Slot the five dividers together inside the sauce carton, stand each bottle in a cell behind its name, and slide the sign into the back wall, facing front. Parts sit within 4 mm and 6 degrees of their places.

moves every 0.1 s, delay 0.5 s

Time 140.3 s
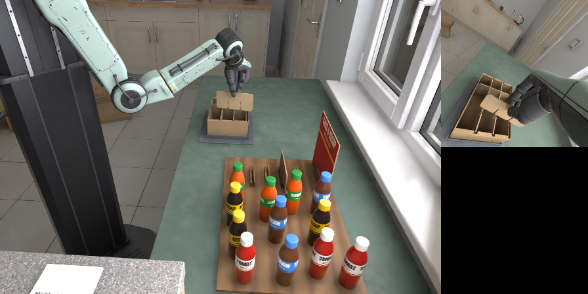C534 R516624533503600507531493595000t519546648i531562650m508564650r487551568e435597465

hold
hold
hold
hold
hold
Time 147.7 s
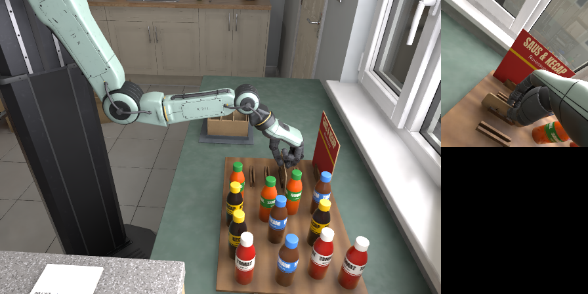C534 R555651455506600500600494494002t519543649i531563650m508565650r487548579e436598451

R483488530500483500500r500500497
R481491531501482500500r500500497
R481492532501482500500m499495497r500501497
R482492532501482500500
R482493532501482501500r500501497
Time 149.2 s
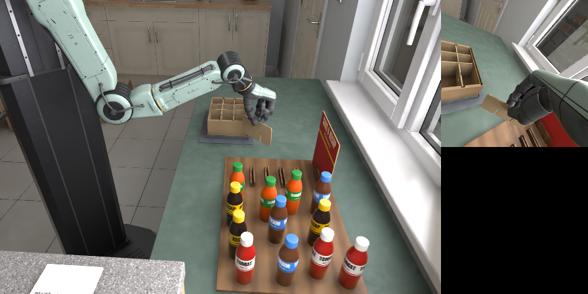C534 R533632494505600505577493564000t519545648i531562650m508563649r487551568e429600455

R482492532501482501500
R482492532501482501500
R482492531501483501500
R482494531501483500500
R483498530501483500500
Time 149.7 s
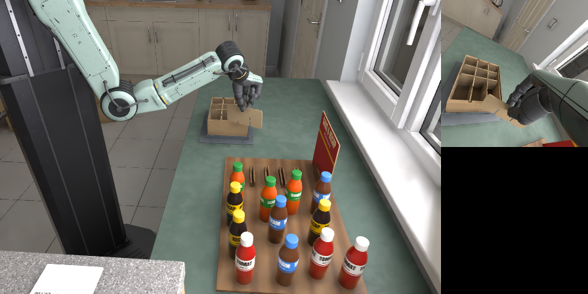C534 R524628510504600507554492584000t519545648i531562650m508563649r486551567e431600458

R488508521500488501500
R494517511500494501500
R498513503501498500500
R500504500
hold
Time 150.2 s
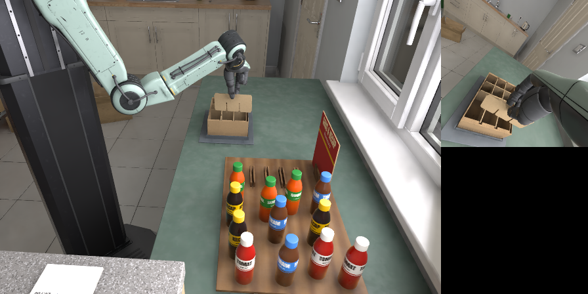C534 R514624528501600508523492597000t519545648i531562650m508563649r486551567e436597464

Ri498494497m500496498
hold
hold
hold
R500503500500501501500
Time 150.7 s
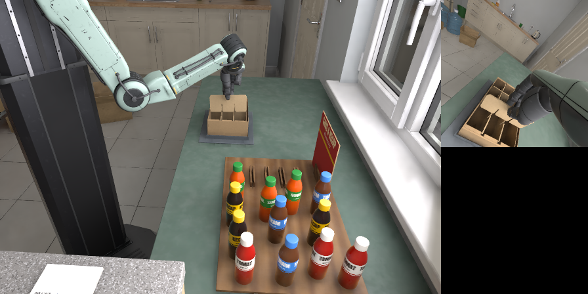C534 R511628534500600509511492599000t519545648i531562650m508563649r486551567e437596466

R501507500500501503500
R501510500
R500512500
R500515500
R499518500
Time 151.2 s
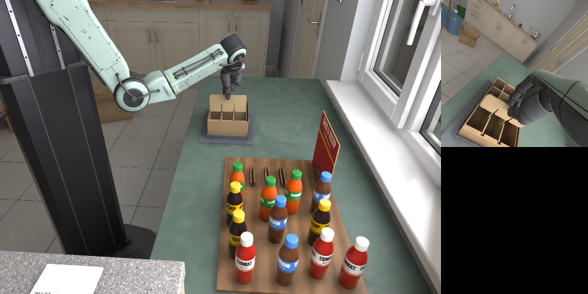C534 R511628535500600509511491599000t519545648i531562649m508563650r486551567e437596466

R500523500
R500527500
R500525500
R500522499
R500516499
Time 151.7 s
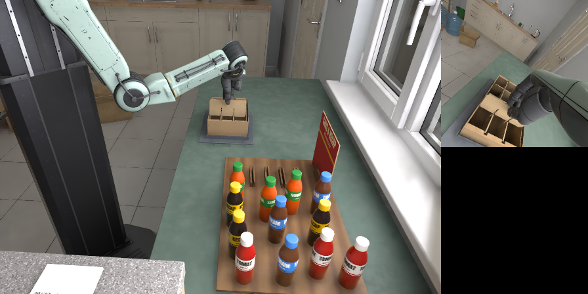C534 R511634535497600509512492599000t519545648i531562649m508563650r486551567e437596466

R500510500
R500505500
hold
hold
R500500500t500506498i499497499m500498499
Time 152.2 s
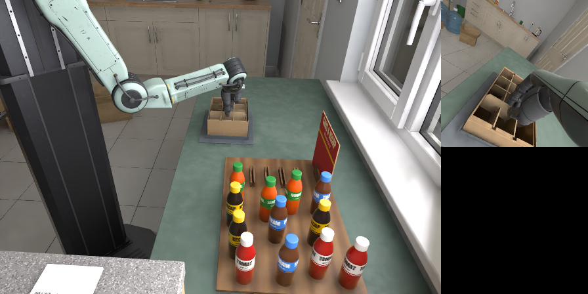C534 R511648535497600509512492599000t519545648i531562649m508563650r486551567e435597465

Rt501500500i500499500m500499500
R500499500t500499500i500501500m500501500
hold
Rt500499500i500501500m500501500
Ri500501500m500502500
R500497500t500495500i500505500m500505500r500500501
R500493500t500492500i500512500m500510500r500498506
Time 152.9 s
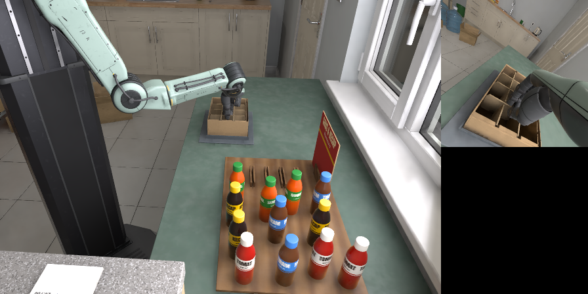C534 R511650535497600509512492599000t519544648i531562650m508564650r486551567e435597465

R499486500t500489500i500514500m500512500r501497508
R499479497500501500500t500489500i500514500m500513500r501497508
R500478482500506500500i500509500r501499506
R501481465499511500500t500497500r500500504
R500486454499514501500
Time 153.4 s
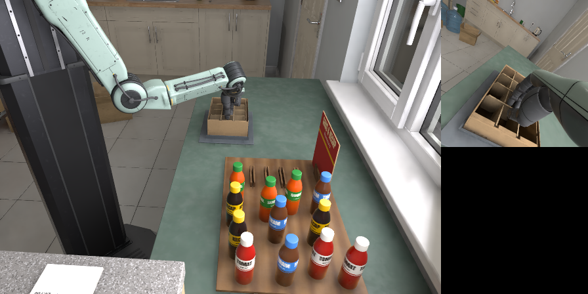C534 R511649535497600509512492599008t519540648i531566650m508568650r486551568e435597465

R500490449499516501500r500500502
R501493447499516500500r500500501
R501494448499516500500
R501494448499516500500
R501493447498516500500
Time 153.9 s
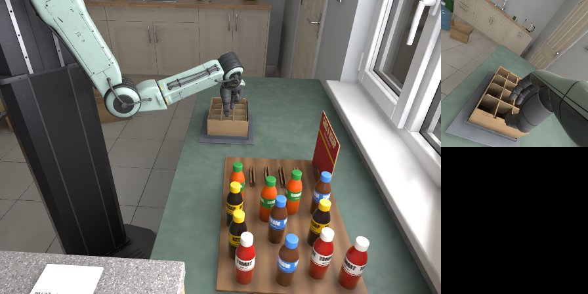C534 R511639524499600509524492597035t519528648i531583650m508583650r487548578e431599462

R501493447498516501500
R501493448499516501500
R501493448499516500500
R501493448498516500500
R501494448498516501500
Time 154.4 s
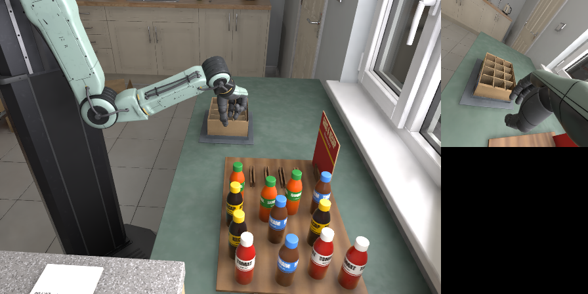C534 R512634495502600508552492585035t519529648i531583650m508583650r487548580e418603453

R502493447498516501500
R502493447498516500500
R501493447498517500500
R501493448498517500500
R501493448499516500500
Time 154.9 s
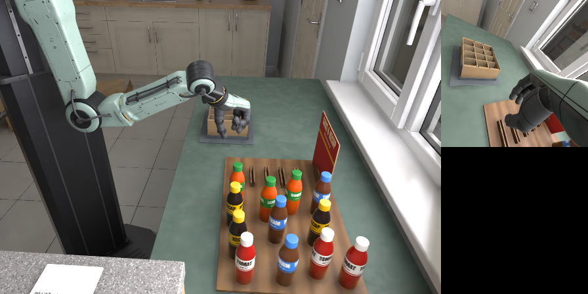C534 R512630466503600507575493565035t519529648i531583650m508583650r487548580e410604449

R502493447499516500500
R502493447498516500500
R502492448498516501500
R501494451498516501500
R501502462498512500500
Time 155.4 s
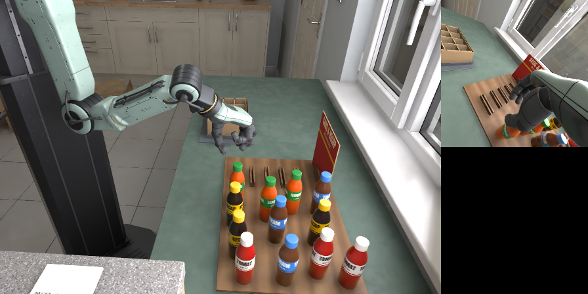C534 R512626437505600504592494539035t519529648i531583650m508583650r487548580e409604447

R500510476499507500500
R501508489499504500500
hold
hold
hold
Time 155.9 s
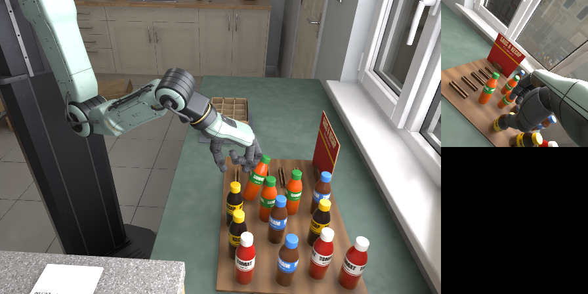C534 R512623409505600501599495510035t519529648i531583650m508583650r487548580e414603442

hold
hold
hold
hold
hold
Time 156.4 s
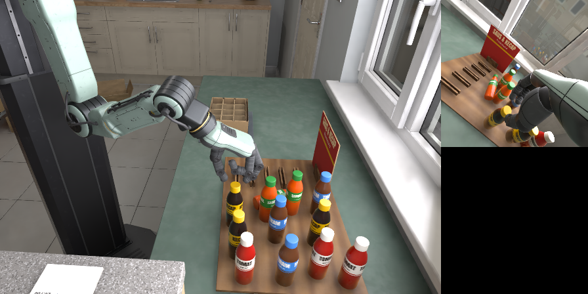C534 R513625405505600500600495506035t519529648i531583650m508583650r487548580e414603441

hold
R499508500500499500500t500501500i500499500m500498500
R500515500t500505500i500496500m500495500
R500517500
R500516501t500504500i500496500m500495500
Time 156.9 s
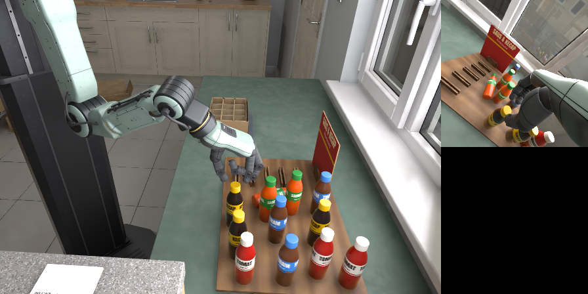C534 R513625405505600500600495506035t519529648i531583650m508583650r487548580e413603441

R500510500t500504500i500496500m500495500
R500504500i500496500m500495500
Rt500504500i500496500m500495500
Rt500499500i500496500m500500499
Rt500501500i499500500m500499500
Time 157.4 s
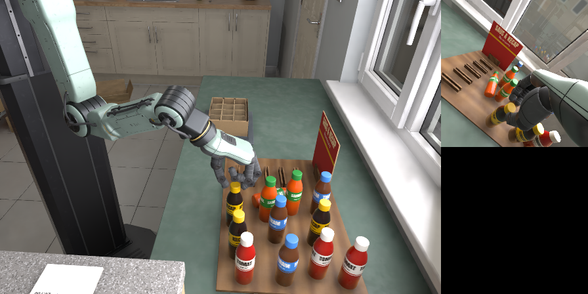C534 R512631405505600500600495507027t519533648i531579650m508578650r487548580e412604442

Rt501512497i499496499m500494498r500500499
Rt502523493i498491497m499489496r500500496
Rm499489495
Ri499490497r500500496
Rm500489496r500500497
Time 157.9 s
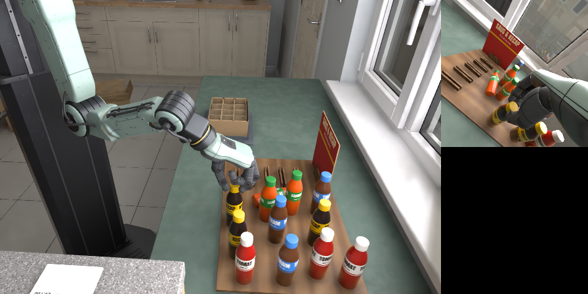C534 R513633405505600500600495506021t519534649i531574650m508575650r487548580e411604443

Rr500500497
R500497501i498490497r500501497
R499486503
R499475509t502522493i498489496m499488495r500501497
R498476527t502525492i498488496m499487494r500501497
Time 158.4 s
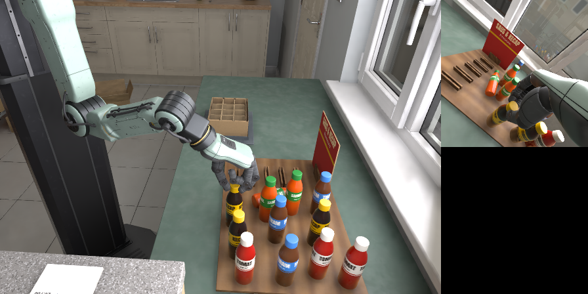C534 R513633405505600500600495506017t520537648i531574650m508573650r487548574e411604443

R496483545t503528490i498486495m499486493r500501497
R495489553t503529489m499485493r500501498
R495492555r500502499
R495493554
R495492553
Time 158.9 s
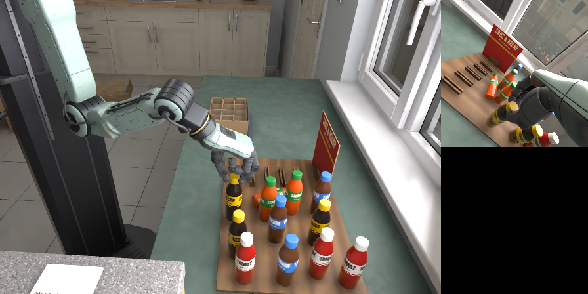C534 R512626408505600500600495506017t520537648i531574650m508573650r487549570e412604443

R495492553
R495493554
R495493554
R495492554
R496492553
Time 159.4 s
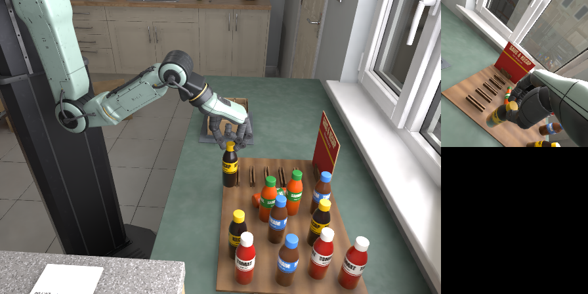C534 R510620441505600499600495506016t520538648i531574650m509573650r487552568e402605450

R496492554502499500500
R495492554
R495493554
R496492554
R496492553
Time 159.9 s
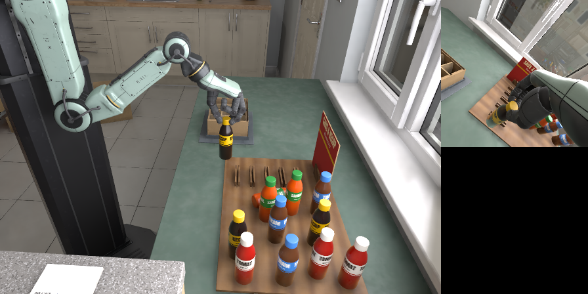C534 R507617468505600499600495506016t520538648i531574650m509573650r487552568e401605450

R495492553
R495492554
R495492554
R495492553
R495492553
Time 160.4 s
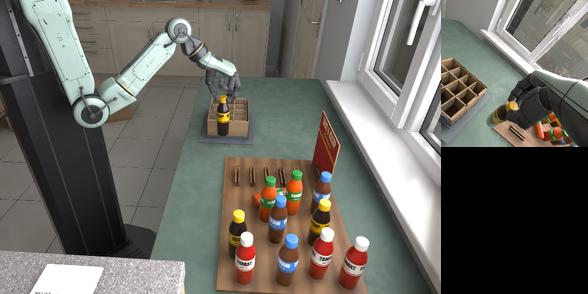C534 R505613498505600500600495507016t520538648i531574650m509573650r487552568e409604455

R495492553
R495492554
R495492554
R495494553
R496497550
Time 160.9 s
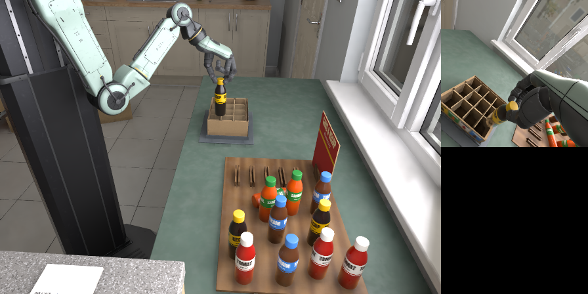C534 R503609532505600500600495507016t520538648i531574650m509573650r487552568e420600472

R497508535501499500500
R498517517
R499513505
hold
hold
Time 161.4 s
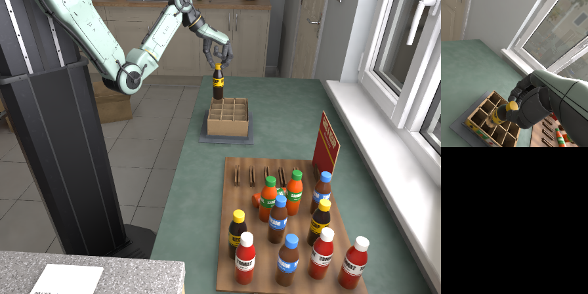C534 R501606559505600500600495507016t520538648i531574650m509573650r487552568e426594488

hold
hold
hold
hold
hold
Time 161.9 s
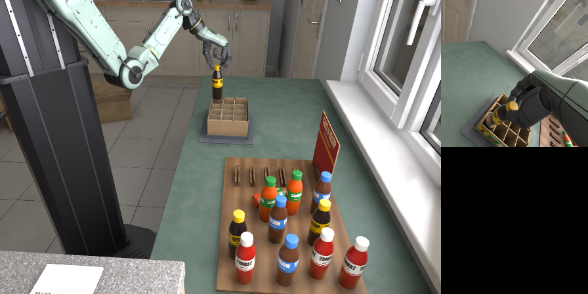C534 R500611566505600501600495507016t520538648i531574650m509573650r487552568e426592493

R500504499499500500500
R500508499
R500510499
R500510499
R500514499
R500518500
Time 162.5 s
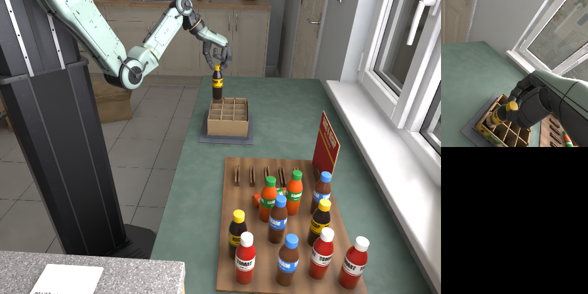C534 R500611566505600501600495507016t520538648i531574650m509573650r487552568e426592493

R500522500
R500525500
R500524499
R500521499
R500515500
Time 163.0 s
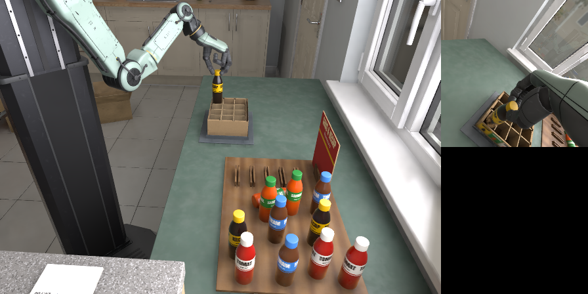C534 R500617566505600500600495507016t520538648i531574650m509573650r487552568e425593491

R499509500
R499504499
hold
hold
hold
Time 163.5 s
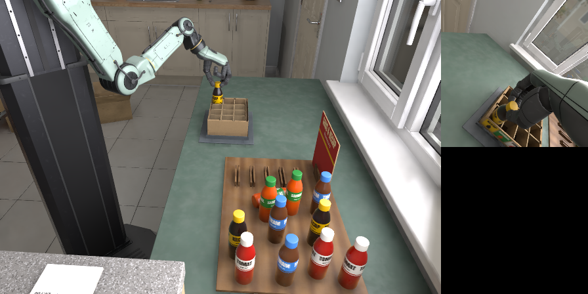C534 R500631566505600500600495507016t520538648i531574650m509573650r487552568e423595488

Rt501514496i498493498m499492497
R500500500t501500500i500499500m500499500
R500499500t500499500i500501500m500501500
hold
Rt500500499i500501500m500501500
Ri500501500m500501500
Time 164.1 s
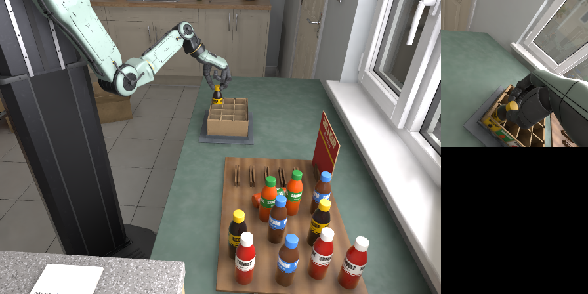C534 R500633566505600500600495507017t520537648i531574650m508573650r487552568e423595487

R500497500t500496500i500505500m500505500r500500501
R500493500t500492500i499509499m500511499r500498505
R500486500t500494501i499506500m500508500r500497508
R501480497t500498500m500504500r500497508
R507480483r500499506
R513485467m500499500r500500504
R517492456r500500502
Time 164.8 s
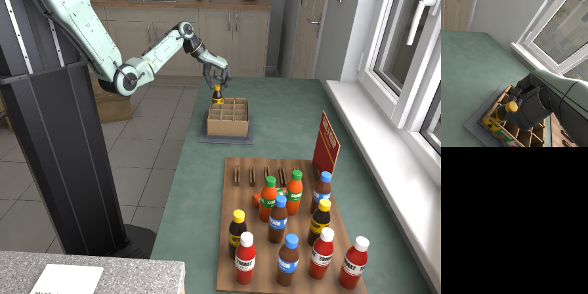C534 R500632566505600500600495507026t520533648i532579650m508578650r487552568e423595488

R518497452
R518500451
R519500451
R519500451
R519499452
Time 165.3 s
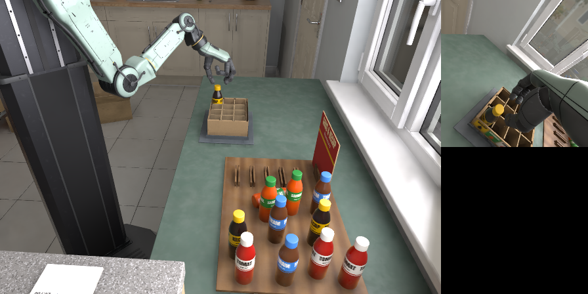C534 R503623558505600500600495508035t520529648i531583650m508584650r487549578e424596484

R519499452
R519500451
R519500451
R518500452
R518499452
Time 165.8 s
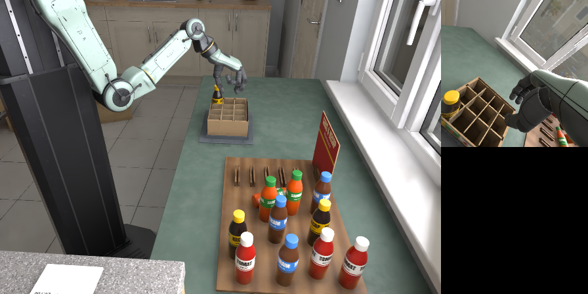C534 R513623531505600501600495508035t520529648i531583650m508583650r487549579e422600470

R519499452
R519499451
R519500452
R519500452499499499500
R519499451
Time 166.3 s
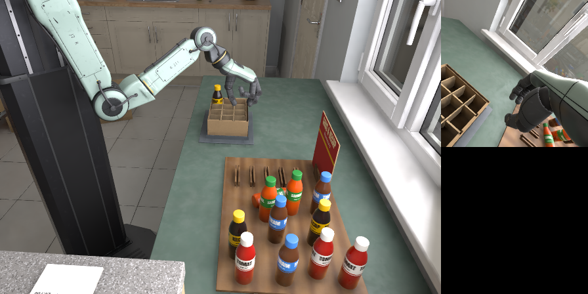C534 R524622504505600501600495508035t520529648i531583650m508583650r487549579e421602461

R518499451
R518500452500501500500
R519500452
R519499451
R519499451
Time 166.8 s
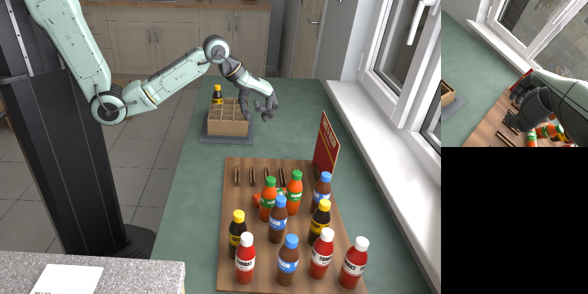C534 R534622476505600500599495509035t520529648i531583650m508583650r487549579e424602455

R518499452
R519499451
R519499451
R519499452
R519499452
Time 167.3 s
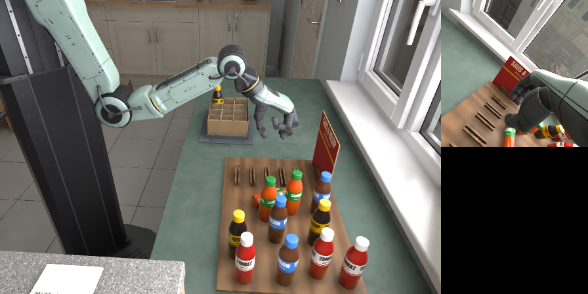C534 R544622449505600501600495508035t520529648i531583650m508583650r487549579e433599448

R518499451
R518499451
R518499452
R518500455
R513507467499500500500
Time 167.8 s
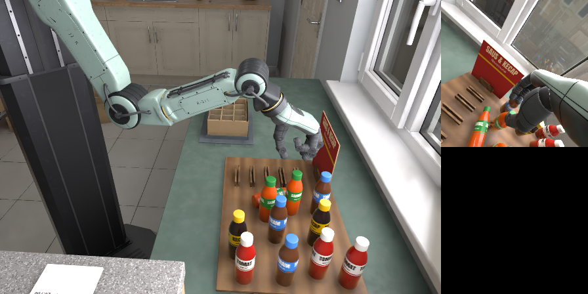C534 R554622422505600501600495508035t520529648i531583650m508583650r487549579e444594437

R508512480
R503509492
hold
hold
hold
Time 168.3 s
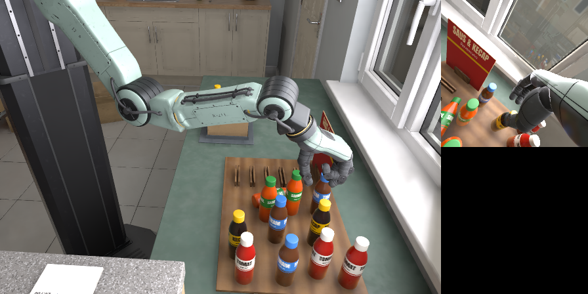C534 R564622395505600501600495508035t520529648i531583650m508583650r487549579e456583423

R500508500500500499500i500498500m500498500
R499516500t499503501i500495500m500495500
R499519500500500499500i500495500m500495500
R500516500t500504500i500495500m500494500
R499510500t500506500i500495500m500494500
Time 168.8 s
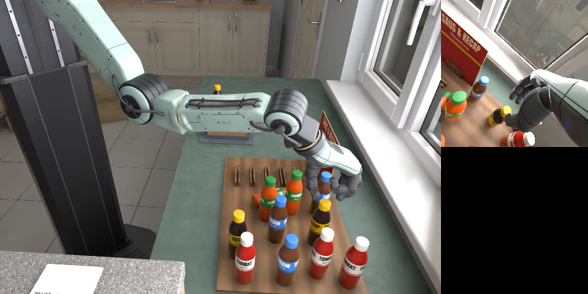C534 R566625389505600500600495509035t520529648i531583650m508583650r487549579e458581420

R499503500i500495500m500494500
R500501500t500505500i500495500m500494500
Rt500505498i500497499m500497498
Rt502517495i499493497m499493496r500500498
Rt503528490i498488496m499488494r500500496
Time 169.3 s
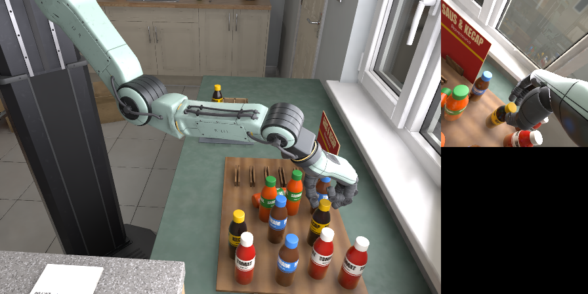C534 R566632389506600500599494509026t519532649i531578650m508578650r487549579e457582421

Rt503530489i498486495m499486494
Rr500500497
Ri497485495m499485494r500500497
Rr500500497
Rr500501497
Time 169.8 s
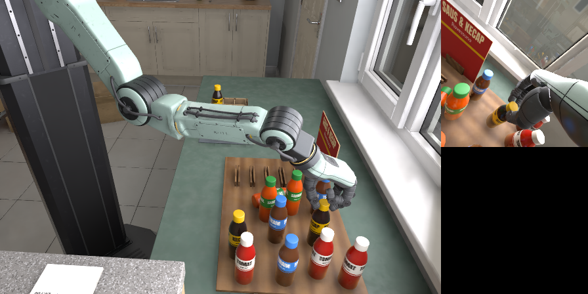C534 R566633389506600500599494509018t520536648i531574650m508573650r487549578e457582421

R500497500r500501497
R500486500
R500471500r500501497
R500456501
R499448503
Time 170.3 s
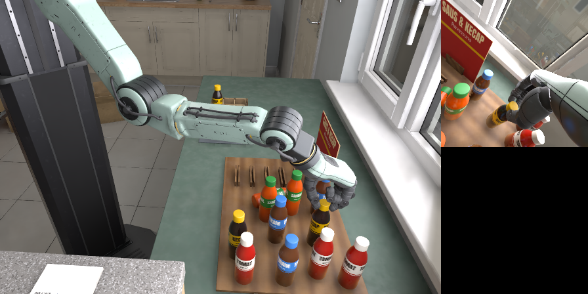C534 R566633389506600500599494509016t520537648i531573650m508573650r487549573e457582421

R497446509500499501500r499501499
R495449516500498501500
R492455526500497500500
R489463535501497500500
R486474543501496501500
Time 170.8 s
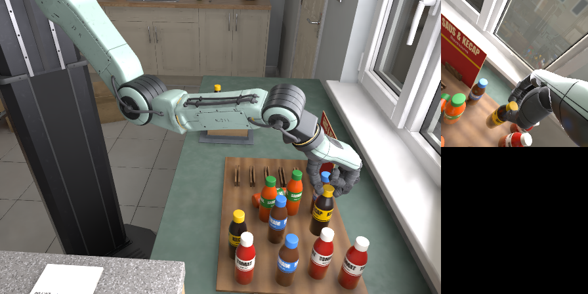C534 R566619390507600500599493508016t520537648i531573650m508572650r487550568e457582421

R485484549501495501500
R484494552501495501500
R484500552500496501500
R484504552500496501500
R483505552501495501500
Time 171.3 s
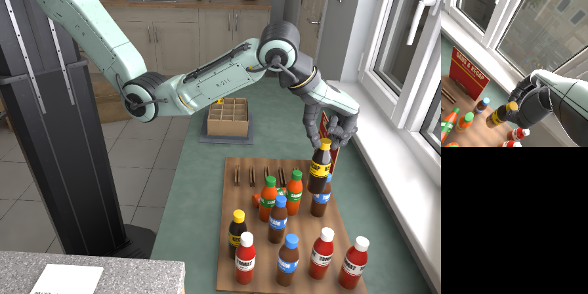C534 R562595403507600500599493512016t520537648i531573650m508572650r486551568e459581423

R483505552501495501500
R484505551501495501500
R484505551500495500500
R484505551500495500500
R483505551501495500500
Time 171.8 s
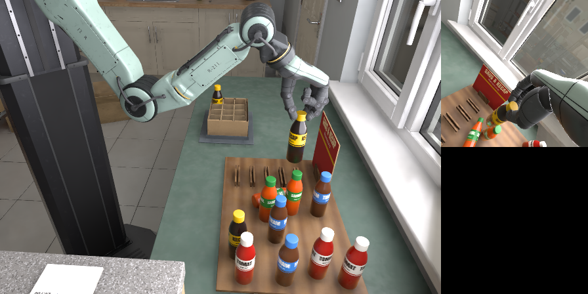C534 R553594431507600500598494521016t520537648i531573650m508572650r486551568e454588436

R484504550501496500500
R484504550500496501500
R484504551501495501500t501529490
R483505551501495500500
R483505551501495500500
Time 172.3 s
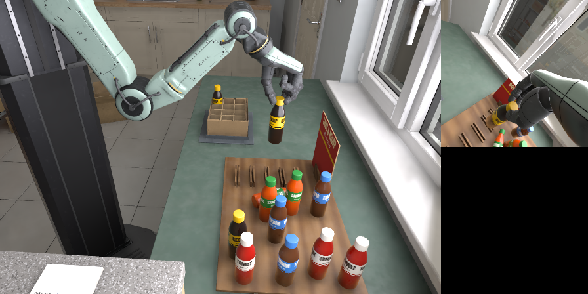C534 R545597460506600501595494530016t520537648i531573650m508572650r486551568e446593447

R484504550501495500500
R484504550500496500500
R484505551500496500500
R483505551501495500500
R483504550501495500500
